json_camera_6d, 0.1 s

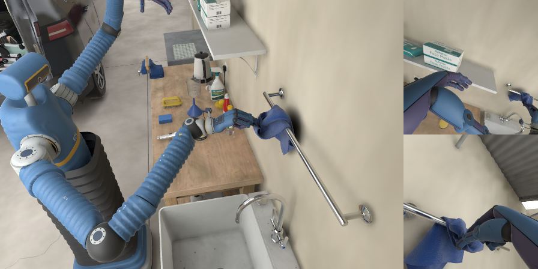R 198 -41 1030, 96 20 22, 29 -47 -84, 2, tips 17 24 145, 15 43 143, 7 38 67, -9 36 57. L -200 -552 1232, 46 86 -22, -80 29 -53, 116, tips 15 27 139, 23 -111 142, 6 -111 142, -11 -111 137. Camera 1556, -6 -76 -65
{"right": {"position": [0.198, -0.041, 1.030], "rotation": [0.062, -0.861, 0.505, 0.287, -0.469, -0.835], "gripper": 0.002, "thumb": [0.017, 0.024, 0.145], "index": [0.015, 0.043, 0.143], "middle": [0.007, 0.038, 0.067], "ring": [-0.009, 0.036, 0.057]}, "left": {"position": [-0.200, -0.552, 1.232], "rotation": [0.391, -0.420, -0.819, -0.799, 0.286, -0.529], "gripper": 0.116, "thumb": [0.015, 0.027, 0.139], "index": [0.023, -0.111, 0.142], "middle": [0.006, -0.111, 0.142], "ring": [-0.011, -0.111, 0.137]}}

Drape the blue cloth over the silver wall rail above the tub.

{"right": {"position": [0.202, -0.031, 1.039], "rotation": [0.062, -0.861, 0.505, 0.287, -0.469, -0.835], "gripper": 0.000, "thumb": [0.018, 0.061, 0.140], "index": [0.023, 0.008, 0.119], "middle": [0.007, 0.037, 0.066], "ring": [-0.009, 0.036, 0.057]}, "left": {"position": [-0.200, -0.552, 1.232], "rotation": [0.391, -0.420, -0.819, -0.799, 0.286, -0.529], "gripper": 0.116, "thumb": [0.015, 0.027, 0.139], "index": [0.023, -0.111, 0.142], "middle": [0.006, -0.111, 0.142], "ring": [-0.011, -0.111, 0.137]}}
